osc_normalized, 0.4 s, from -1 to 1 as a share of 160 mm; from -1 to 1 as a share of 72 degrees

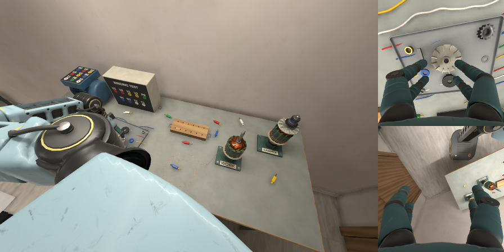R 271 -387 590, 0 0 -100, 0 100 0, 112, tips 19 -66 131, 19 66 131, -19 66 131, -19 -66 131. L 129 561 65, 0 -1 -100, -16 99 -1, 50, tips 18 33 131, 19 -33 131, -19 -33 131, -19 33 131. Base. Head 42 54. Camera 104 50 644, 44 39 -81, 67 -74 0

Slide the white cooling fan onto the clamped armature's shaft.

[0.000, 0.002, 0.001, 0.000, 0.000, 0.000, -1.00, 0.000, 0.000, 0.000, 0.000, 0.000, 0.000, 0.000, 0.000, 0.000, 0.000, 0.000, 0.000, -0.026, 0.033, -0.082, 0.000, 0.000, 0.000, 0.11, 0.000, 0.000, 0.000, 0.000, 0.000, 0.000, 0.000, 0.000, 0.000, 0.000, 0.000, 0.000, 0.000, 0.000, 0.000, 0.000, 0.000]
